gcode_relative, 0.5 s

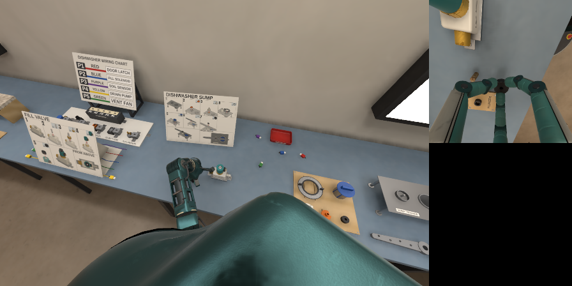R 397 -261 886, 0 1 -100, -12 99 1, 19, tips 0 -15 151, 15 9 151, -18 10 151. Base. Head -49 54. Camera 78 -54 1716, 38 -44 -81, -75 -66 0

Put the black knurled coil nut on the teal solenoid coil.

G91 G1 X-40.0 Y-76.7 Z56.9 A0.1 B0.1 C9.4 S20.3
